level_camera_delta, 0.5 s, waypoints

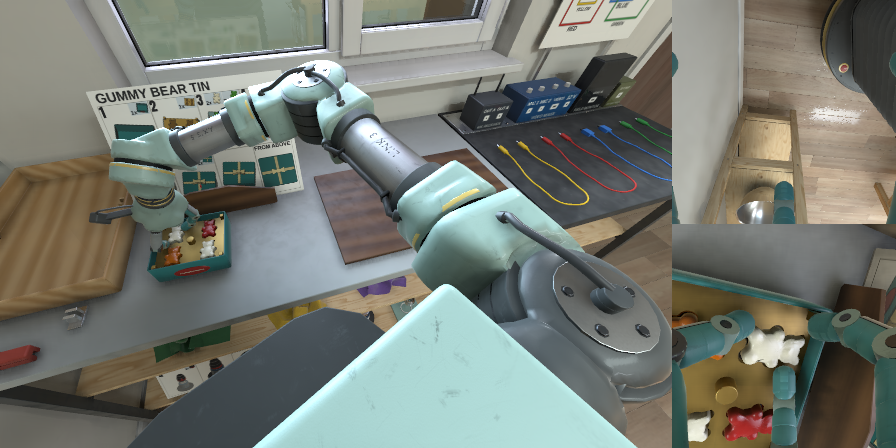R -374 470 372, -36 91 19, 0 -21 98, 44, tips 0 -31 146, 24 13 145, -27 16 147. L -461 356 -179, 0 100 0, 58 0 82, 142, tips 0 82 147, 71 -41 147, -71 -41 147. Base. Head -37 50. Camera 524, 0 77 64, 100 0 0

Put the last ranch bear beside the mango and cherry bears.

R500489500500500500503t500498500i502501500m499500500 L500500500 B500500500
